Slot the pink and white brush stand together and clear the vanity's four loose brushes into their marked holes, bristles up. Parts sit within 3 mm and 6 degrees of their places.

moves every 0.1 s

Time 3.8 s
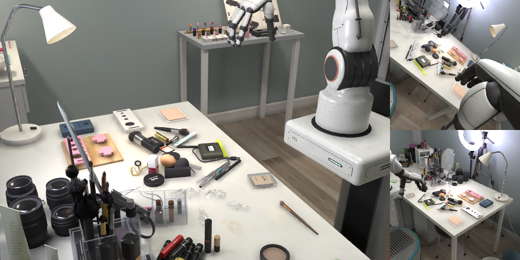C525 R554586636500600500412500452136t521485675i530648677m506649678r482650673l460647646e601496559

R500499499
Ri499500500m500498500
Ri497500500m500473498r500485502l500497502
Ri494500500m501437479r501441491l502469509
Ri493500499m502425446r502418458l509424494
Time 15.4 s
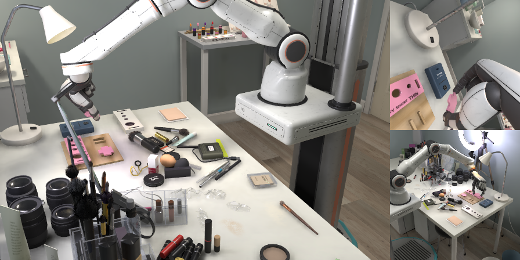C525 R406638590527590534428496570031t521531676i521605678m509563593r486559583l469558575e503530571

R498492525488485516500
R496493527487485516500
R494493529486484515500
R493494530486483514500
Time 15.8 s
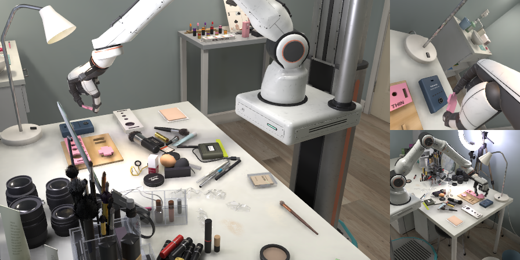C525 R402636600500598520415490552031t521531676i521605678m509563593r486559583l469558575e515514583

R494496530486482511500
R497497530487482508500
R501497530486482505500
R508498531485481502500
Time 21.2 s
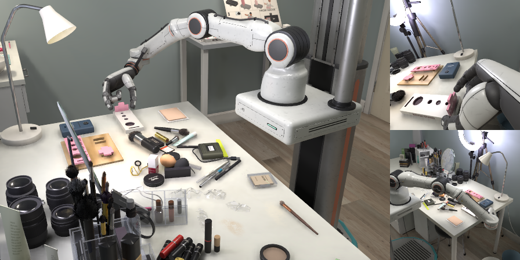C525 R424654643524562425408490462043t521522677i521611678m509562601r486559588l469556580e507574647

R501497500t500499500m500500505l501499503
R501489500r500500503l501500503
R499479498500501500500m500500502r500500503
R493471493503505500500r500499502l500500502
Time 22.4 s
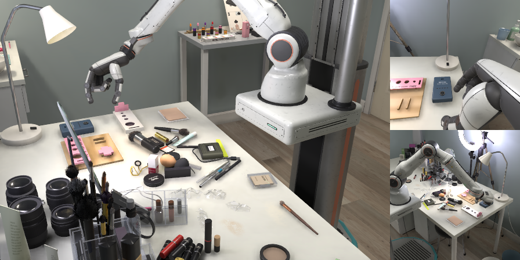C525 R411638618495588453400496503043t521522677i521611678m509562605r486557593l469555585e516521620

R492496459520516501500
R495497461519517500500
R496497464519517499500
R498497465518517496500
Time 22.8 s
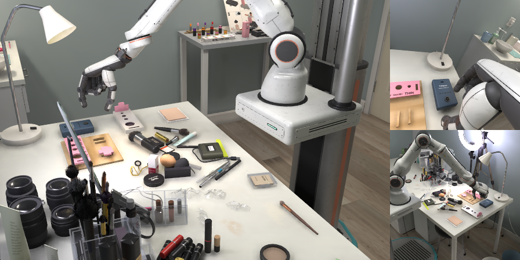C525 R408638605487597478403493523043t521522677i521611678m509562605r486557593l469555585e523509600

R500499467517517494500
R499499467516517492500
R499500466515516491500
R501501463515516489500
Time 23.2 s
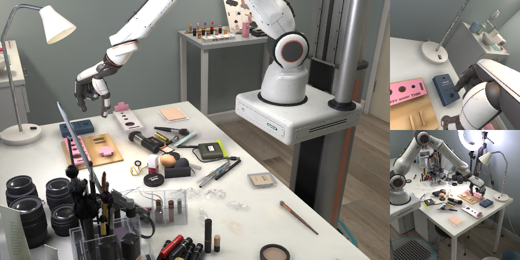C525 R409638592498600506413496549043t521522677i521611678m509562605r486557593l469555585e522509585

R501501462515515488500
R502501460514514487500
R503502461514513486500
R504502462513512486500
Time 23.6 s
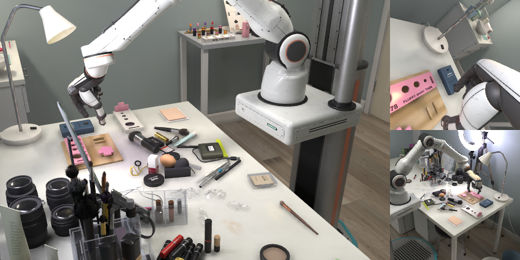C525 R412638577521595524425500566043t521522677i521611678m509562605r486557593l469555585e512519571

R505503465513511486500
R507504466513512486500
R509508468511513487500
R512512470509513489500
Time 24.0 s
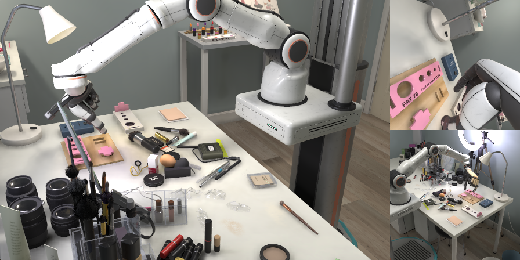C525 R417639563543583534438500579043t521522677i521611678m509562605r486557593l469555585e501540558

R514518472507512491500
R514523475505511493500
R510524485503508495500
R506520493501505497500
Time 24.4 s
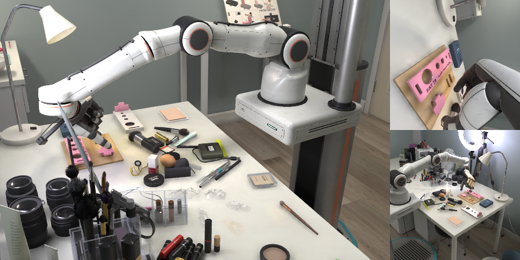C525 R422648554555577532450499587043t521522677i521611678m509562605r486557593l469555585e496562550

hold
R501503500
R500500501
hold
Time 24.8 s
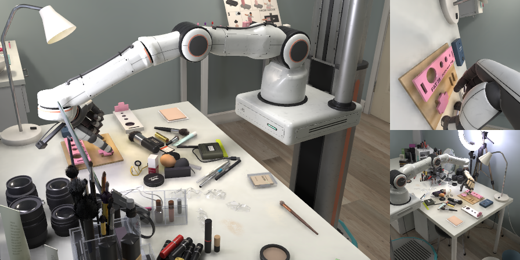C525 R423650553556577532451500587043t521522677i521611678m509562605r486557593l469555585e495567550

R500502501
R500509501
R500516501
R500517501
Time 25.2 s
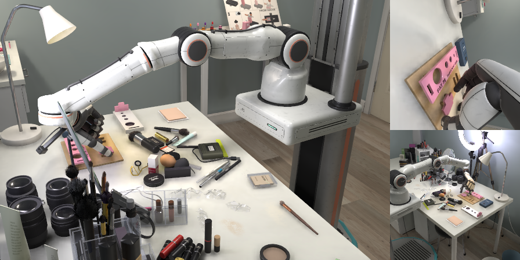C525 R422654553556576532451500587043t521522677i521611678m509562605r486557593l469555585e495570550

R501512501
R501505500
hold
hold
Rt501502500i500498500
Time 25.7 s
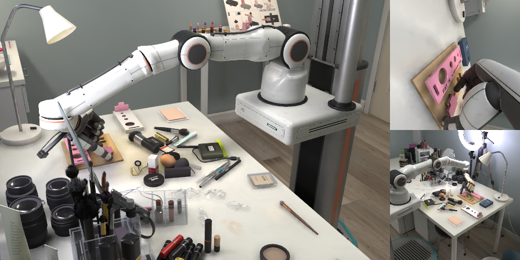C525 R422657553556577531451500587043t521522676i521611678m509562605r486557593l469555585e494572550

Rt501505500i501495500
hold
Rt500505500i500494500
R501500501t501505500i500495500
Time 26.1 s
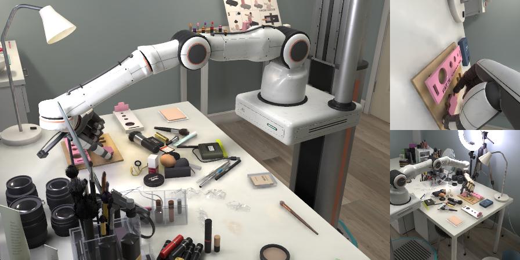C525 R422657553556577532451500587036t521527677i521606678m509562605r486557593l469555585e494572550

Ri500495500
Rt501504500i500494500
Rt501505500i500494500
Rt501503499i501497499
Rt501506499i501494499m500500496r500500496l501501497
Rt501505499l501501496
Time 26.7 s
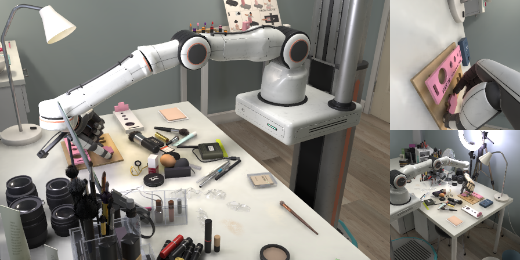C525 R422657553556577532451500587032t521529676i521604678m509562604r486557592l470555584e494572550

Rt501506499i501493499m500500495r500500496l501501496
Rm500500495r500500496l501501496
R501498501
R501496500m500500496r500501496l500501497
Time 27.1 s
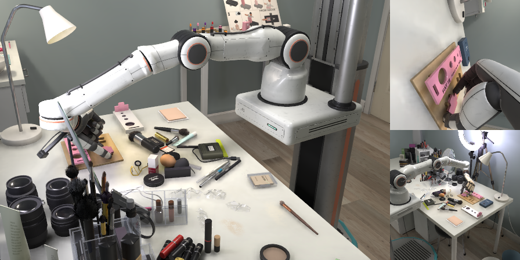C525 R422657553556577532451500587032t521530676i522603678m509562597r486557587l470557578e494572550

R501492500
R501488501i500494499m500501497r499501497l500501497
R500489501
Rr499502498
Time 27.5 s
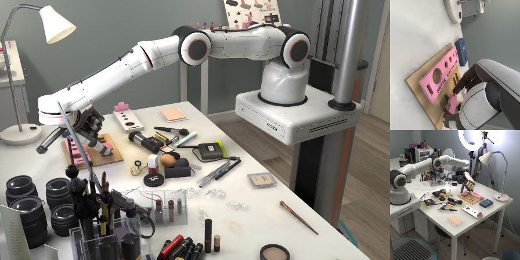C525 R422653553556577531451500587032t521529676i521603678m509563593r486558583l469558575e495569550

hold
hold
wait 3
R501499502
hold
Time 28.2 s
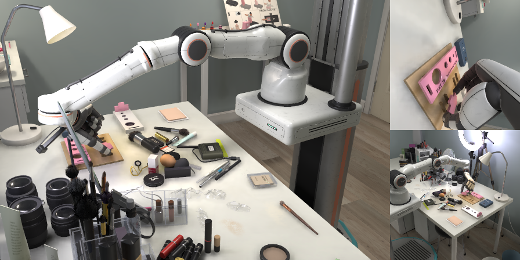C525 R422653554556577532451500587032t521530676i521603678m509563593r485560582l469558575e495570550

hold
hold
R500491502499498501500
R498481505498496501500
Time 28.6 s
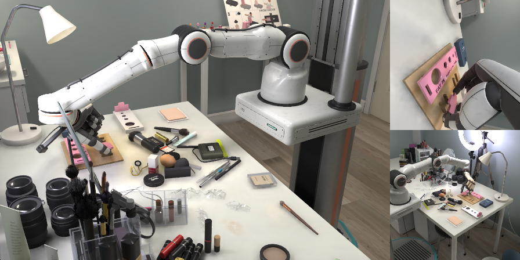C525 R422652554555577532450500587032t521530676i521603678m509563593r485560582l469558575e495567550

R495476509496493503500
R494479513494490504500
R496483515492488506500
R498487515490488509500
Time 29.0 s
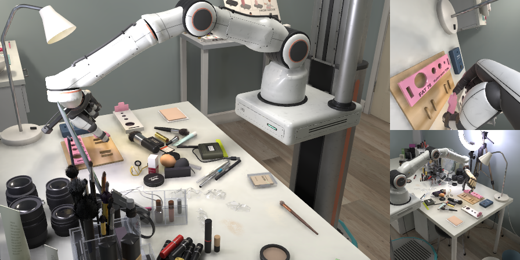C525 R419644559547582533438504579032t521530676i521603678m509563593r485560582l469558575e499546555

R500490515488488511500
R502491516487488511500
R504490517487488512500
R505489519486487514500t499506499
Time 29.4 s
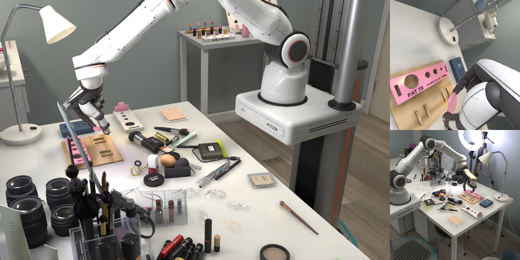C525 R419641566528593524424506565032t521530676i521603678m509563593r485560582l469558575e511523564

R506488521486486514500
R507489522486485514500
R507490522485484513500
R508491523485483512500
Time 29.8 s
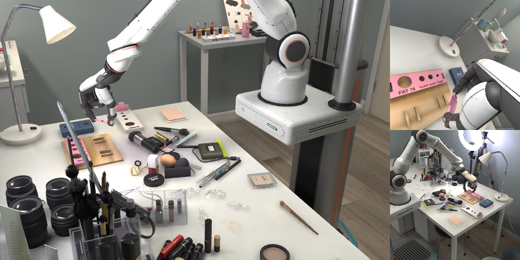C525 R420637574505600507411501545032t520530676i521603678m509563593r485560582l469558575e526506577

R508493524485483510500
R509495524484483508500
R510498525483484506500
R511501526482484504500
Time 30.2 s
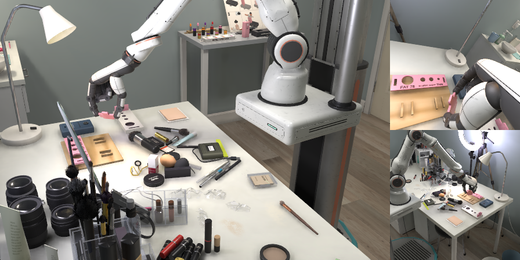C525 R423635582493598484402497521032t520530676i521603678m509563593r485560582l469558575e534501589

R512504525481483502500
R513506524481483500500
R512506524480483498500
R513508522480483497500
